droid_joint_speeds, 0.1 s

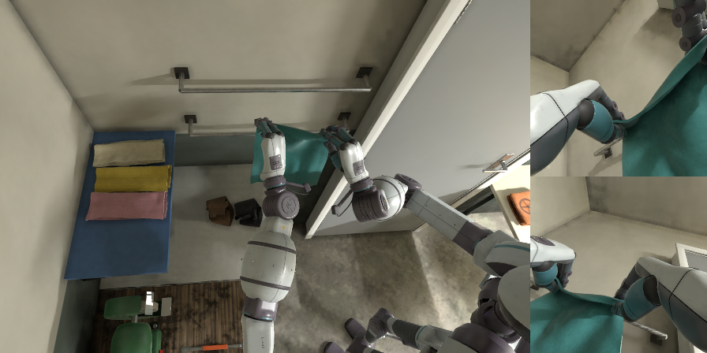R joints 75 17 -48 122 -43 -82 49, 727 -26 1472, 95 -25 -17, 17 -5 98, 0, tips 20 44 154, 27 61 154, 6 59 154. L joints 99 48 -73 103 -32 -31 110, 874 98 1471, 89 -41 -19, -17 8 -98, 0, tips 22 -45 154, 33 -62 155, 6 -59 154. Torso joints 524. Base. Camera 474 547 2227, 31 -38 -87, -68 -73 8

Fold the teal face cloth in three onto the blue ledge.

[0.25, -0.25, 0.03, -0.28, 0.05, -0.15, -0.06, 1.00, 0.000, 0.000, 0.000, 0.000, 0.000, 0.000, 0.000, 0.000, 0.000, 0.22, -0.04, -0.01, -0.32, 0.15, 0.40, 0.04, 1.00, 0.000, 0.000, 0.000, 0.000, 0.000, 0.000, 0.000, 0.000, 0.000, -0.007, 0.000, 0.000, 0.00]
